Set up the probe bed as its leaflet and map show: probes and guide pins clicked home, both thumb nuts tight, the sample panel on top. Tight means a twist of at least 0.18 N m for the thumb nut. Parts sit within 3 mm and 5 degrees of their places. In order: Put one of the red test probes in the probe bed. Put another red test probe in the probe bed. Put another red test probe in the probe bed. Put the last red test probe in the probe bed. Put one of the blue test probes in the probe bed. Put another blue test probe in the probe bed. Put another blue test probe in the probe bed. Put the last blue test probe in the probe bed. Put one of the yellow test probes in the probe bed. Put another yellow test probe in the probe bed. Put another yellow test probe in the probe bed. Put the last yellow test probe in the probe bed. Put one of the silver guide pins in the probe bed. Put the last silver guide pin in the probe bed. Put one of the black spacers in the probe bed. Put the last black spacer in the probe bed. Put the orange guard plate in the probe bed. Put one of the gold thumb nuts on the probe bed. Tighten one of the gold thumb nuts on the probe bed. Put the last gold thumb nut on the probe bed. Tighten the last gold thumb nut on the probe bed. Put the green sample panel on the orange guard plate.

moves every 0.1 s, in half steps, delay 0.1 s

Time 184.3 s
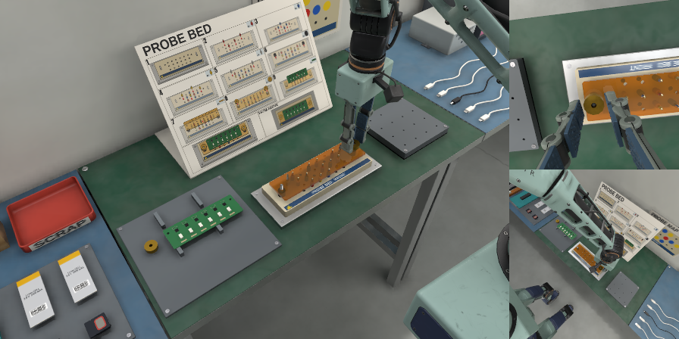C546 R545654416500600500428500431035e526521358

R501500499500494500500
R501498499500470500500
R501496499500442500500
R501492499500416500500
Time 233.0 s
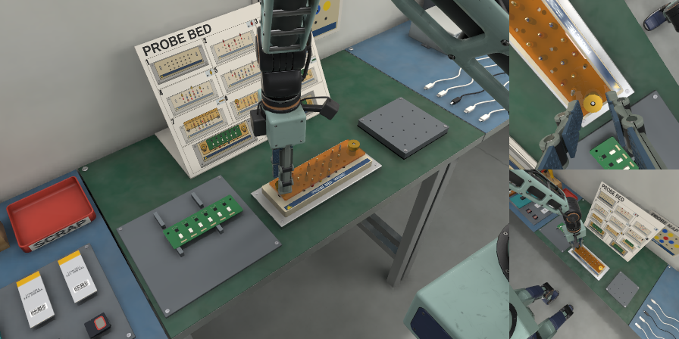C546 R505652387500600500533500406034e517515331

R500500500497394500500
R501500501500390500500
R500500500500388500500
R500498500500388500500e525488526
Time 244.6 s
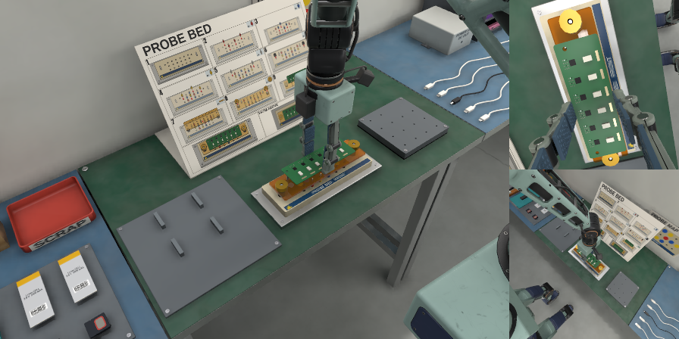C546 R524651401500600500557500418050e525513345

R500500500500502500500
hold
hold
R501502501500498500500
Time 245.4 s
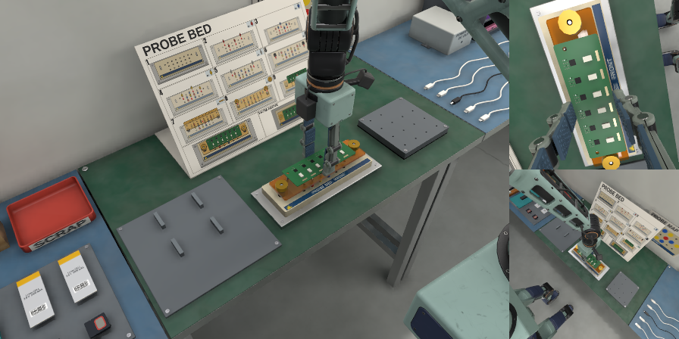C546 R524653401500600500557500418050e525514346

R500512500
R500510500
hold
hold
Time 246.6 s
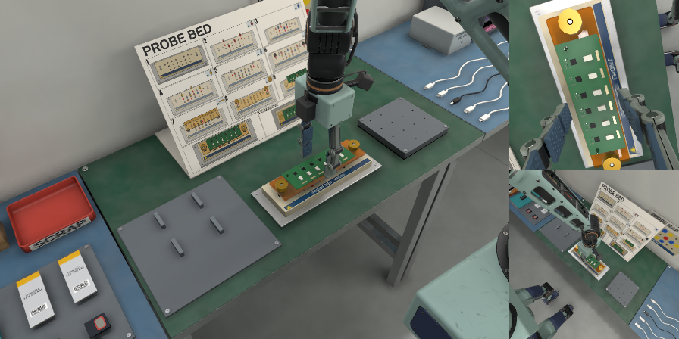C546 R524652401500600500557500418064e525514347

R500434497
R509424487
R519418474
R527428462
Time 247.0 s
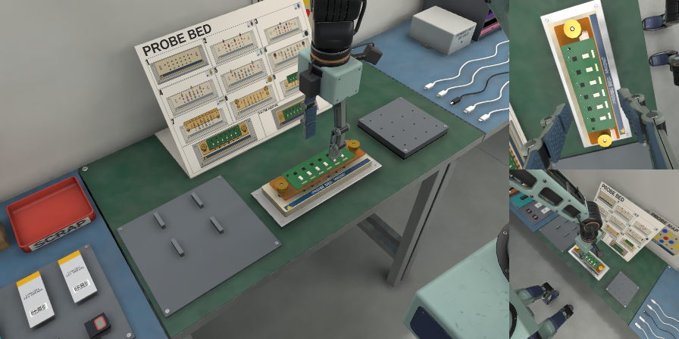C546 R526637399500600501558501418064e530506339

R530448455
R529466456
R523478466e524480471
R512490484
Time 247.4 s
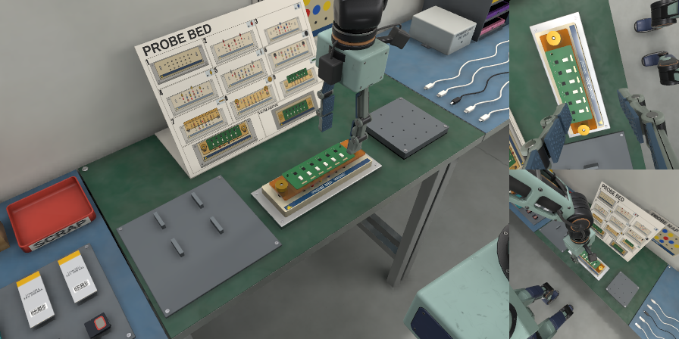C546 R532626390499600501558501418064e541495328

R503498494
hold
hold
hold
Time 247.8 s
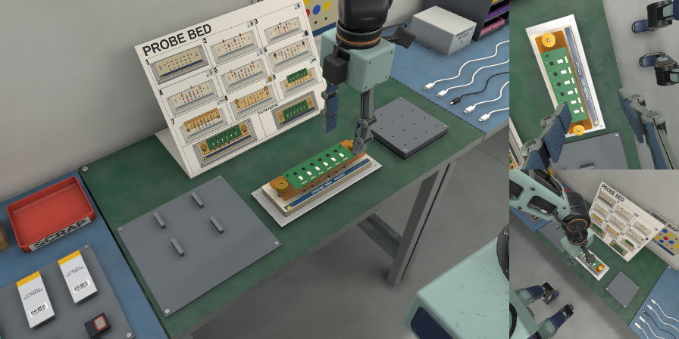C546 R533625389500600501558500418064e542494326

hold
hold
hold
hold
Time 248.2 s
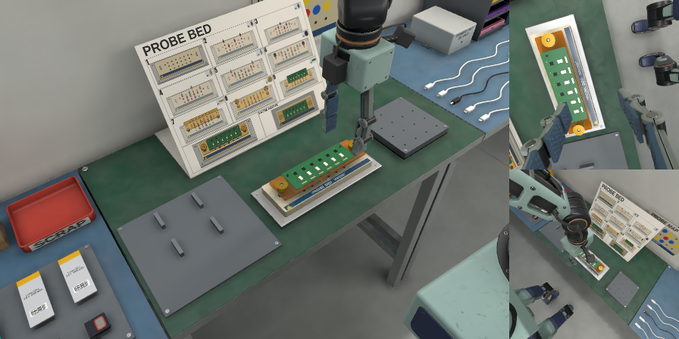C546 R533625389500600500558500418064e542494326

hold
hold
hold
hold
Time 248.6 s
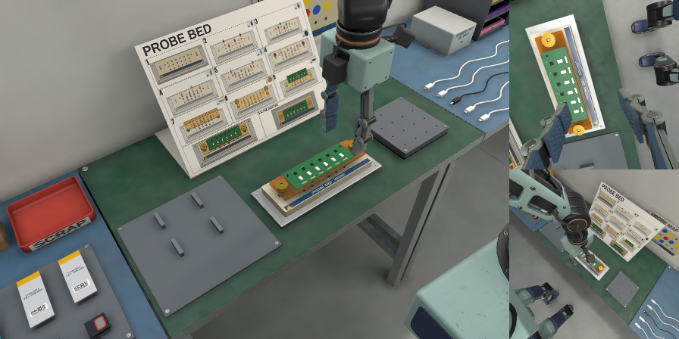C546 R533625389500600500558500418064e542494326

done
